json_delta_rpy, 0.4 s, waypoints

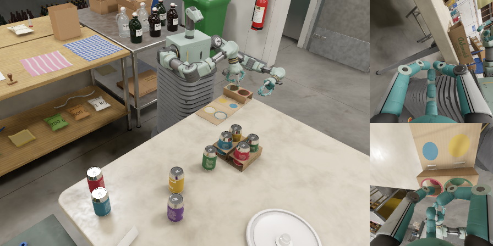R 509 29 1040, 30 15 -94, -86 48 -19, 10, tips 0 0 146, 16 10 108, -17 9 108. L 510 291 888, 18 -94 -29, 6 -29 96, 7, tips 0 13 146, 10 -5 145, -10 -6 146. Base. Camera 1589 -1230 2012, -61 48 -63, 59 81 5

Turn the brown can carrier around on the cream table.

{"right": {"position": {"x": -9.0, "y": 41.0, "z": 13.1}, "rotation": {"roll": -2.8, "pitch": 13.8, "yaw": -31.7}, "thumb": {"thumb_x": 0.0, "thumb_y": -0.2, "thumb_z": 0.0}, "index": {"index_x": 0.1, "index_y": 0.1, "index_z": 0.2}, "middle": {"middle_x": 0.0, "middle_y": 0.4, "middle_z": 0.4}}, "left": {"position": {"x": 12.2, "y": 8.1, "z": -8.6}, "rotation": {"roll": -1.0, "pitch": -0.2, "yaw": -0.6}, "grip": 0.07, "thumb": {"thumb_x": 0.0, "thumb_y": 0.3, "thumb_z": 1.0}, "index": {"index_x": 2.2, "index_y": -1.1, "index_z": 1.1}, "middle": {"middle_x": -1.2, "middle_y": -1.1, "middle_z": 1.0}}, "base": {"forward": -0.1, "left": -0.1, "turn_left": 0.0}}
